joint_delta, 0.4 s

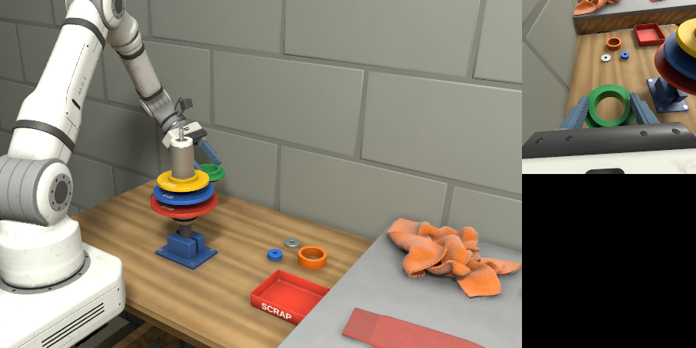R joints -21 39 103 -50 72 -37, 561 17 152, -1 -79 -62, -100 1 0, 66. Torso joints 402. Camera -396 -773 643, 77 50 -38, 55 -83 2

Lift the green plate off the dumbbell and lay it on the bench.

R496602491453433569490
